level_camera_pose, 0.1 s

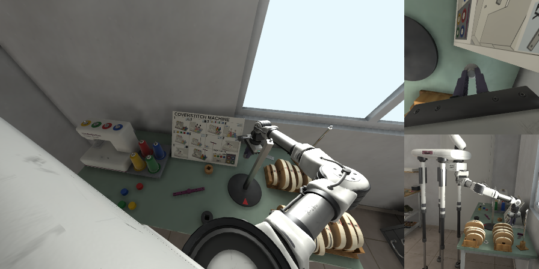R 274 674 486, -11 99 -2, -21 -1 98, 16. Base. Head 29 46. Camera 1480, 0 72 70, 100 0 0
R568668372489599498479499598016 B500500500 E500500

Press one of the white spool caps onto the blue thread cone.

R567655372489599498478500598000
